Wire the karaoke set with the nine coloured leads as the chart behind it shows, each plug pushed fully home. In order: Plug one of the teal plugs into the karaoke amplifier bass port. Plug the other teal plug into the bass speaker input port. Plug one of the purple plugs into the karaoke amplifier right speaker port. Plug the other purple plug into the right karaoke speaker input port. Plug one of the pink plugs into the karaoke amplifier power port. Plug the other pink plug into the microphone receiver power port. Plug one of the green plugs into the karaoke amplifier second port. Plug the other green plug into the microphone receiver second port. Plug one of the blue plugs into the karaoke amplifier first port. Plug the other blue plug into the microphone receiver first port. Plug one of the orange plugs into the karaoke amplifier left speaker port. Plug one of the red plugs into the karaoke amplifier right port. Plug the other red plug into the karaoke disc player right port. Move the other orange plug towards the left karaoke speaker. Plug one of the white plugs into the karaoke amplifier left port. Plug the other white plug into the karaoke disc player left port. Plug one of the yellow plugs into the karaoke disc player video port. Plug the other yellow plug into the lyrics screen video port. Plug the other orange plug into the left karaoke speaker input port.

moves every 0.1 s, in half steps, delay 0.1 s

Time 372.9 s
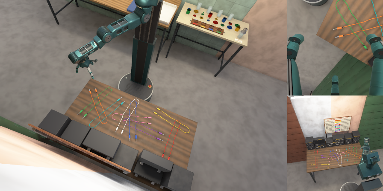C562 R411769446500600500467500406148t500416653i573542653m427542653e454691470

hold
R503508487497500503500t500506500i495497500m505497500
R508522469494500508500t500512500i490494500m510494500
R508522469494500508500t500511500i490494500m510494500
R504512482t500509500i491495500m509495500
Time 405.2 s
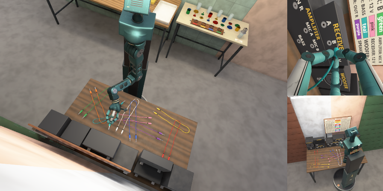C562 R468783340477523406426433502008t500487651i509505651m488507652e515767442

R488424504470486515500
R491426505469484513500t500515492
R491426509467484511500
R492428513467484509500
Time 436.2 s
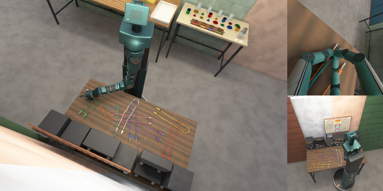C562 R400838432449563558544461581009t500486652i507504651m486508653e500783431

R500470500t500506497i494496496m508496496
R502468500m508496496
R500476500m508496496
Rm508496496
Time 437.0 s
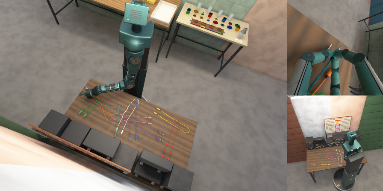C562 R400832432449563559545461580009t500486652i507504651m486508653e500783431

R530506512500498500500
R541510518
R543510520t500505498m508497496
R539512519m508497496
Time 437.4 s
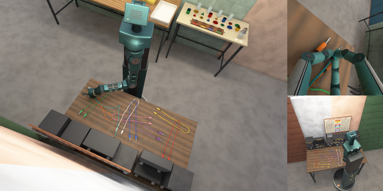C562 R407833435449563558544461581009t500486652i507504651m486508653e508783434

R528514514m508497496
R518516510m508497496
R511516506m508497496
R504514501m508497497
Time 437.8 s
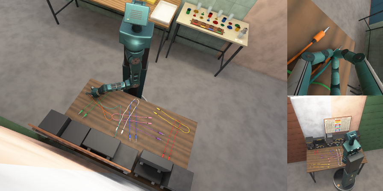C562 R412836437449563558544461581009t500486652i507504651m486508652e512783435

R502512500500498500500t500504498i495497497m506498497
R500510500t500501499i498499499m502499499
R500512502t500499500i501500500m499500500
R499510504t500499500
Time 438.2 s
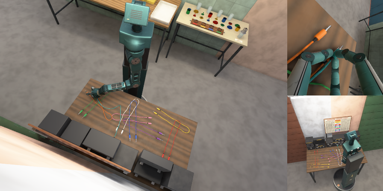C562 R412838437448562558544461581011t500485652i509505651m486508653e513783435

R497508505t500498500i500500499m498501500
R497506505
Rt500499500
hold
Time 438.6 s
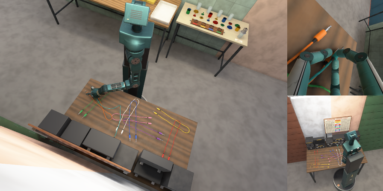C562 R411839438448563558544461581016t500483652i511506651m484509653e512783434

Rt500503500i502501501m503499500
Rt500505500m505497500
Rt500505500m502499500
Rt500501500i499500500m502499499
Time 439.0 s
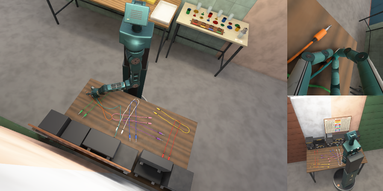C562 R411839438448563558543461581013t500487653i514508652m486508653e512783434

Rt500502498i494497497m505497497
Rt500505497i490494495m510495495
Rt500507496i489494494m511494494
R500494500
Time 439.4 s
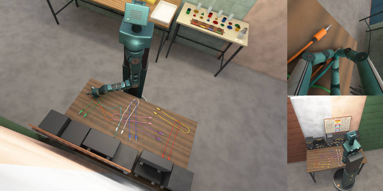C562 R411839438448563558544461581011t500489651i512507652m487508652e512783434

R500488498t500503499i493496497m507496497
R500480500
R500472500
R500470500t500503498m507496496
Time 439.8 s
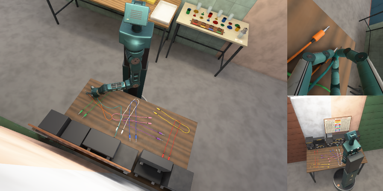C562 R411836438448563558543461581011t500488652i512507652m487508652e513783435

R500472500
R500482500
hold
hold
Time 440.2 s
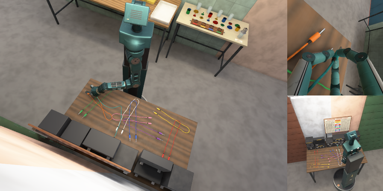C562 R412831438448563558543461581011t500488651i512507652m487507652e513783435

hold
R500476498t500507497i488493493m512493494
R501448494502496500500t500512494i481489488m518489489
R504424483502486502500t500513493i481489487m519489488
R508414475503476504500i481489487
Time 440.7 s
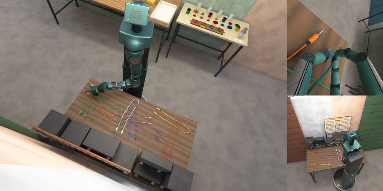C562 R412826438447563557542461582009t500489651i512507652m487507652e514783435

R509420466505470505500i480488486m520488486
R510436460505466505500t500514492i477487484m523486484
R510452458505464505500t500516490i475486481m525485481
R508462458503462506500t500517489i474485480m526485480
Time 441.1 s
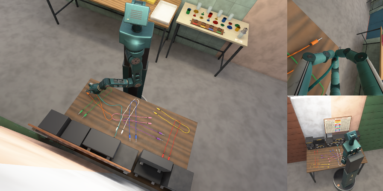C562 R413809430434559546525460588008t500490651i511506651m488507651e518782436

R508472460503462506500t500517490
R508478460503464506500t500511494i480489486m520488487
R508482458503464508500t500510495i481490488m519489488
R510486458501464508500
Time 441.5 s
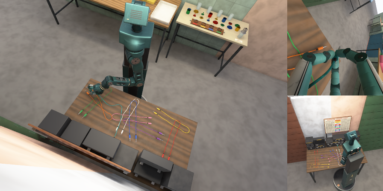C562 R415802419420555525499458591008t500490650i511506651m488507651e523781437

R508488460501464506500
R508492460501464506500
R508496458499462506500
R508500458499462506500
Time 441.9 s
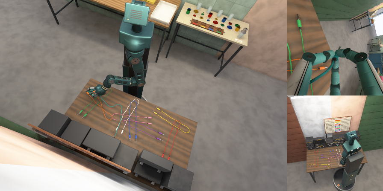C562 R417799411414551505480456588008t500490651i511506651m488507651e525781437

R506502459499464508500
R506504459499464508500
R506506457499462506500
R506508457499462506500
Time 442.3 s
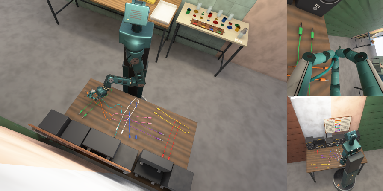C562 R418800401413546481459455579008t500490651i511506651m488507651e525781436

R506512457497464507500
R506514457497464505500
R505516455497464505500t500513493
R504518455497462507500t500514492i480488486m520488487
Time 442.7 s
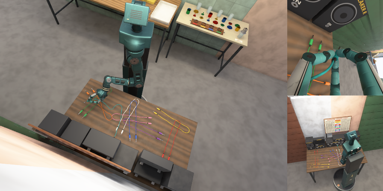C562 R420802391420541457441454566008t500490651i511506651m488507651e520782435

R503524453495462505500t500513493i481489488m519489488
R503526453495464505500i480488487m521488487
R503530451495464505500i481489488m519489488
R503534449495462505500
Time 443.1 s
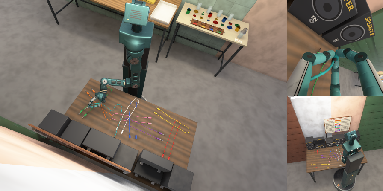C562 R421806380433536435427453550008t500490651i511506651m488507651e512783434

R500540447494462503500
R498548444496464503500t500515491i478487485m522487485
R495560440496464503500t500517490i476486483m525486483
R495568438494466503500t500519488i473485480m527484480
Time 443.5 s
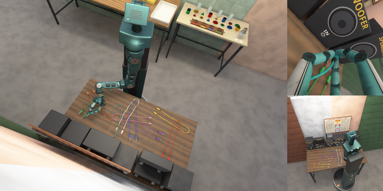C562 R422815368452531418417452530008t500490650i511506651m488507651e499783432

R492568445496474501500
R491562455498484500500
R493550469500492500500
R497538482502496500500
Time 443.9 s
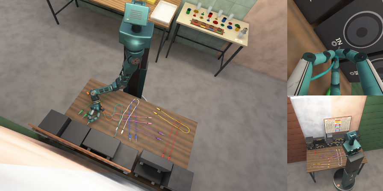C562 R420829355469527409414452515008t500491650i511506651m488507651e482779426

R499520492
hold
R500500500t500513493i480488487m521488487
Rt500512494i481489488m519489488
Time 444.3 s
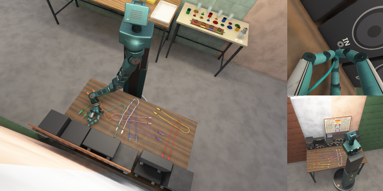C562 R420834353471527408414451513008t500491650i511506651m488507651e477777424

hold
R500502498t500513493
R501502492496498501500
R500500488494496503500
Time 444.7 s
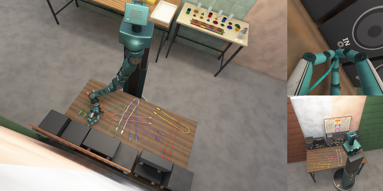C562 R420834353471528408413452513008t500490651i511506652m488507651e477777424

R499500490
R497500492498498500500
R497500490
R497500490
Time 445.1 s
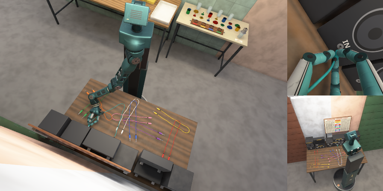C562 R420834351473524407414451513008t500490651i511506652m488507651e474776423

hold
hold
hold
R497500496
R495498493
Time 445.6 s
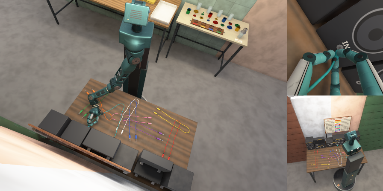C562 R419834349473524407414451513008t500490651i511506652m488507651e472775422

R495498491
R495498491
R495498491t500514492i479488486m521488486
R494500489t500516490i477487483m524486484
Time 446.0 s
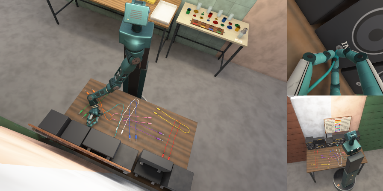C562 R419834348473524407414451512008t500490651i511506652m488507651e471775421

Rt500518489i474485481m526485482
R495500493t500519488i473485480m527484480
hold
hold
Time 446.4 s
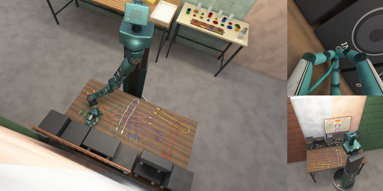C562 R418834347473524407414451512008t500491650i511506651m488507651e470774420

R498498498
R496496499
R495496495
R493496491
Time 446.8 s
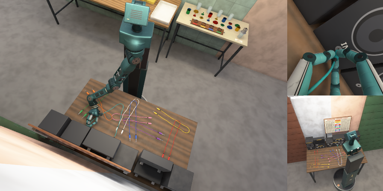C562 R418834347473524407414451512008t500491650i511506651m488507651e470774420

R492496489
R490498487
R489498483
R489498481
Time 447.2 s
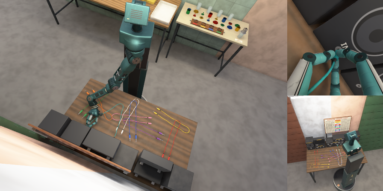C562 R418834346473525407413451512007t500491650i511506651m488507651e469773420

R487498480
R487496478
R487496478
R487496480
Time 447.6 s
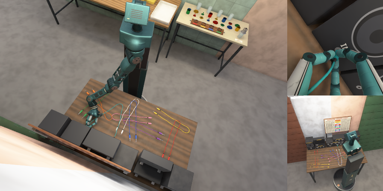C562 R417834345473524407413451512007t500491650i511506651m488507651e467772419

hold
hold
hold
R493496497t500510495i486492492m515491492
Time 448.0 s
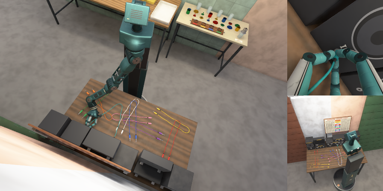C562 R417834343473525407413452512007t500491650i510506651m488507651e466771418

R496496503t500499500i499500500m501500500
R496496503i501500500m499500500
R498494502t500499499i501501499m499501499
R501488508t500499499i501501499m499501499
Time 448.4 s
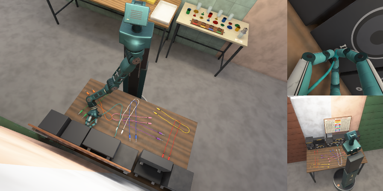C562 R417834344473525407414451512011t500488651i512507652m486508652e467772418

R504478516t500499499i502501500m499501499
R510464529t500495500i504503501m497502500
R522456537
R552460537502492500500t500496501m499501501
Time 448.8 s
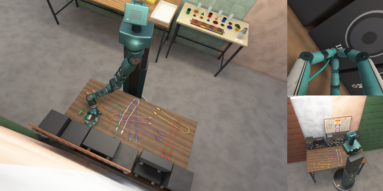C562 R417829347473524407414451512017t500485651i514508651m484509651e474776422

R579468529504482499500
R595482516504474497500t500499501
R602492503504472497500i501501500
R603496497506470499500
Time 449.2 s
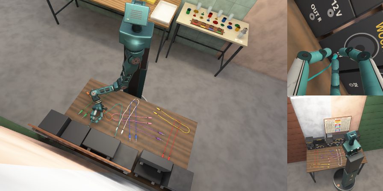C562 R433822354483528405412452501022t500481652i516509652m482510652e488781427

R602498493506470499500
R604500491506470499500
R604502491506470501500
R602502491506470501500
